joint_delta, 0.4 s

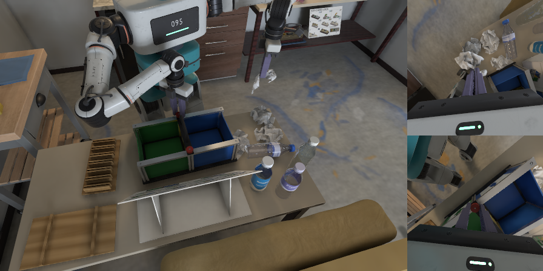R joints 70 34 -77 133 -101 102 163, 291 -105 920, 0 0 -100, 92 40 0, 27. L joints 104 58 -89 115 -78 98 -72, 398 251 1038, 0 -1 -100, 76 -65 0, 2. Torso joints 381. Base. Camera 892 -409 1616, -50 36 -79, 58 82 1

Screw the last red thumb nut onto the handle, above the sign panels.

R505499497498505498490511 L500500500500500500500498 B500500500
